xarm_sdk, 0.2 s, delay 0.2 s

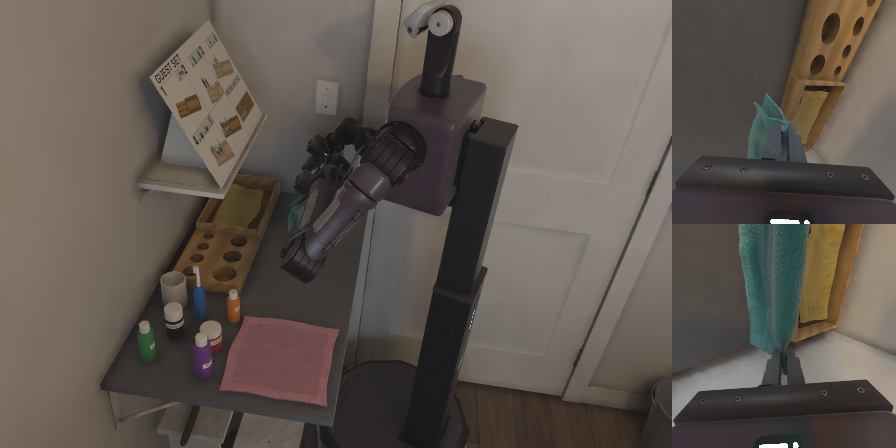R 476 -198 147, 60 4 -80, 74 36 57, 7. L 408 7 145, 62 -1 -78, 73 39 57, 7. Base. Camera -297 1380 1160, 31 -76 -57, -90 -43 7
right.set_servo_cartesian([475.7, -197.6, 146.7, 144.3, 11.0, 108.3])
right.set_gripper_position(55)
left.set_servo_cartesian([408.4, 6.8, 145.4, 144.2, 14.6, 108.0])
left.set_gripper_position(56)
base.move(0.0, 0.0, 0.0)

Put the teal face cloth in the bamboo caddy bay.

right.set_servo_cartesian([479.9, -196.5, 149.8, 143.2, 11.0, 108.1])
right.set_gripper_position(33)
left.set_servo_cartesian([412.6, 7.9, 148.7, 143.5, 14.3, 107.8])
left.set_gripper_position(37)
